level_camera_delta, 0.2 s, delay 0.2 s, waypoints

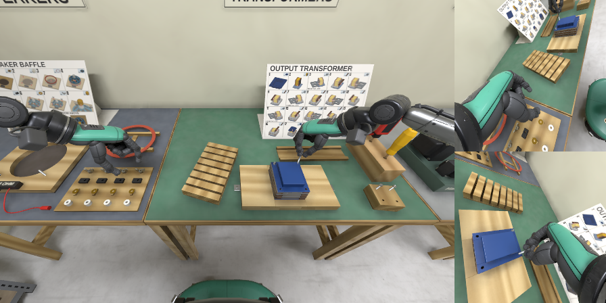R 236 383 354, -3 100 -1, -71 -1 70, 0, tips 15 40 124, 24 52 126, 6 57 125, -10 41 63, -21 40 57. L -265 350 280, 12 99 -12, -70 -1 -71, 26, tips 15 -18 125, 15 -75 126, 6 -43 74, -10 -40 66, -22 -39 60. Base. Head 0 42. Camera 516, 0 73 68, 100 0 0

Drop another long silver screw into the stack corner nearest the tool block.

R500505500500500499500t501503499i500499499m500499499r500499501l501500501 L500500500500499500501t500500500i500500500m500500500r500499500l500500500 B500500500 E496499
